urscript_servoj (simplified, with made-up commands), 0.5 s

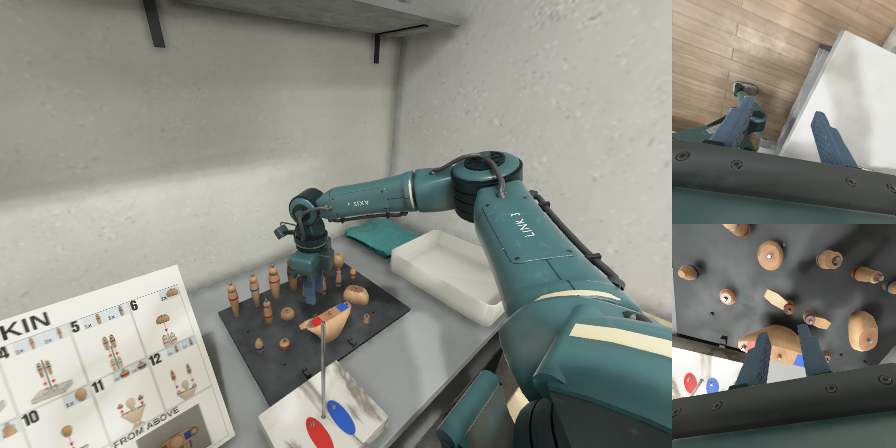R joints 110 51 -123 86 -76 75 0, 506 -337 111, -2 -1 -100, 49 -87 0, 32. L joints 126 4 99 126 -114 -61 -25, 182 512 170, 1 0 -100, 99 10 1, 66. Torso joints 364. Base. Head -40 26. Camera 99 -59 523, 69 -58 -44, -64 -77 0
right: servoj([1.9134, 0.8965, -2.1473, 1.5053, -1.3271, 1.3099, -0.0059])
right: rq_move(181)
left: servoj([2.1985, 0.0780, 1.7318, 2.1994, -1.9955, -1.0663, -0.4418])
left: rq_move(103)
set_torso([0.364])
set_base([0.000, 0.000, 0.0000])
set_head([-0.6989, 0.4551])

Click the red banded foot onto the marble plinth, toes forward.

right: servoj([1.8231, 0.7661, -2.1461, 1.2817, -1.2222, 1.4473, 0.2212])
set_base([0.000, 0.000, -0.0005])
